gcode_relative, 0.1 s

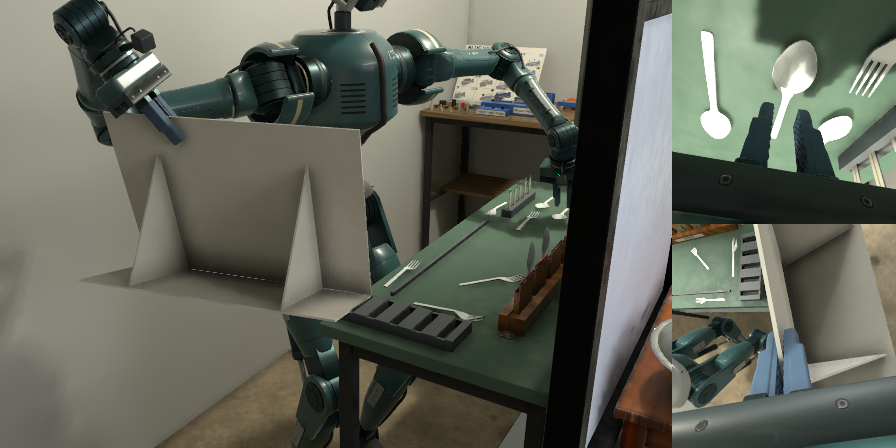R 259 -557 392, 37 46 -81, 48 -84 -26, 3. L 306 542 41, -11 36 -93, -96 -27 1, 20. Base. Camera 1196 -1065 623, -70 62 -34, 67 74 -1

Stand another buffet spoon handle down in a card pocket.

T1 G91 G1 X0.0 Y0.0 Z0.0 A0.0 B0.0 C0.0 S0.0
T2 G91 G1 X-0.7 Y2.3 Z-6.5 A0.0 B0.0 C0.0 S17.1
